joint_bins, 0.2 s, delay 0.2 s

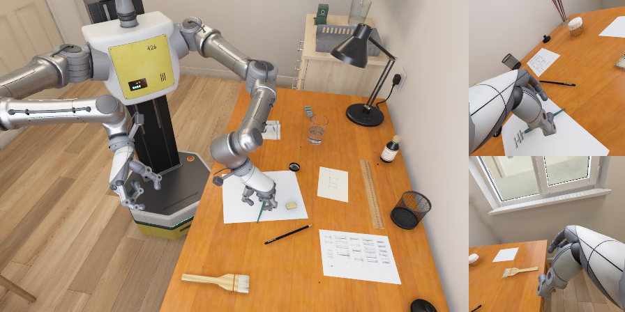R joints 86 68 -77 119 -137 80 -30, 667 -203 213, 59 39 -70, 54 -84 -1, 34, tips 14 16 125, 16 86 127, 7 47 80, -11 43 71. L joints 79 28 -66 64 -135 89 -93, 767 82 67, -1 0 -100, -80 -60 1, 17, tips 16 -26 122, 18 -72 124, 7 -47 80, -11 -43 71. Torso joints 600. Camera 1162 -257 801, -60 38 -70, 54 84 -1

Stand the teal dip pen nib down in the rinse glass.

128 128 128 128 128 128 128 85 128 128 128 128 128 128 128 128 128 128 128 128 128 128 128 128 128 128 128 21 128 126 128 128 128 128 128 128 128 128 128 128 128
